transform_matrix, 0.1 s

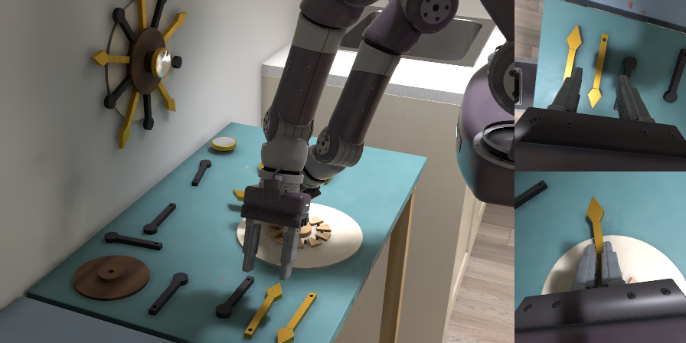R 482 -71 863, 63 -27 -73, -41 -91 -2, 11. L 403 198 900, 1 38 -93, 100 -5 0, 50. Base. Camera 121 1124 1550, 28 -85 -45, -95 -31 1
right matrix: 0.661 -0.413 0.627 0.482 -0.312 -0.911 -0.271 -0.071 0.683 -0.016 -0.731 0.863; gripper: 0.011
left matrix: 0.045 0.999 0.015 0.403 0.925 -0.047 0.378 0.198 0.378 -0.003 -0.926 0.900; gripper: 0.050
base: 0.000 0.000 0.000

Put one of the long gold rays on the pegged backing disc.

right matrix: 0.661 -0.413 0.626 0.482 -0.311 -0.911 -0.273 -0.071 0.683 -0.014 -0.731 0.860; gripper: 0.000
left matrix: 0.045 0.999 0.015 0.403 0.924 -0.047 0.378 0.198 0.379 -0.004 -0.926 0.900
